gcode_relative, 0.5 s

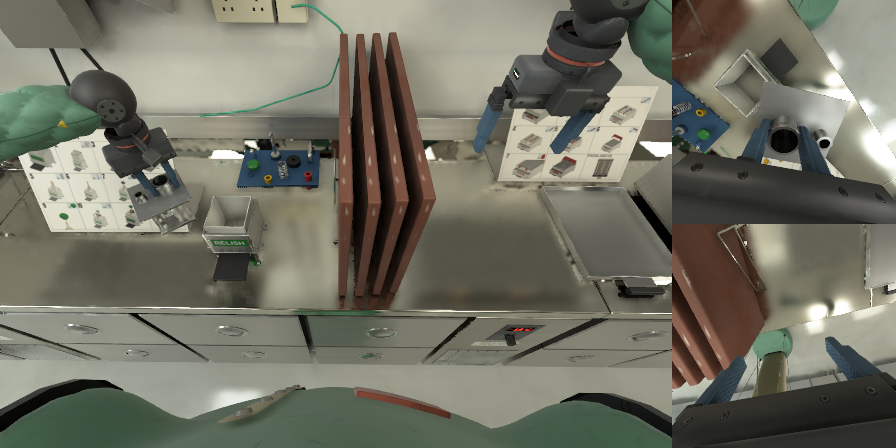R 508 -268 1346, 0 0 -100, 0 -100 0, 110. L 582 395 1153, 0 0 -100, -59 81 0, 38. Base. Camera 135 4 1650, 58 1 -82, 2 -100 0

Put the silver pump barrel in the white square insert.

T1 G91 G1 X0.1 Y-0.4 Z-0.2
T2 G91 G1 X34.2 Y-42.4 Z9.6 A0.4 B-0.3 C20.8 S0.3
